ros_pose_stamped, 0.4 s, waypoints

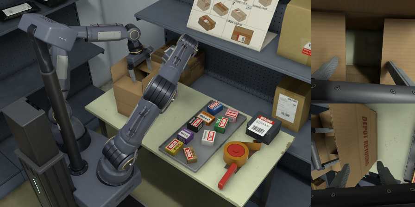R 469 -106 280, -3 49 -87, 7 -87 -49, 60. L 481 66 200, 0 -18 -98, -100 -3 0, 110. Base. Camera -490 -941 1218, 54 52 -66, 66 -75 -5
right_pose: {position: {x: 0.4693, y: -0.1062, z: 0.2796}, orientation: {x: -0.966, y: -0.039, z: 0.007, w: 0.254}}
right_gripper: {position: 0.0596}
left_pose: {position: {x: 0.4812, y: 0.0663, z: 0.2000}, orientation: {x: 0.716, y: -0.692, z: 0.064, w: 0.062}}
left_gripper: {position: 0.1099}
base: {forward: 0.0000, left: 0.0000, turn_left: 0.000}

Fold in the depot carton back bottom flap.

right_pose: {position: {x: 0.4785, y: -0.0633, z: 0.2606}, orientation: {x: -0.966, y: -0.032, z: 0.008, w: 0.255}}
left_pose: {position: {x: 0.4818, y: 0.0668, z: 0.1987}, orientation: {x: 0.716, y: -0.692, z: 0.065, w: 0.062}}
left_gripper: {position: 0.1100}
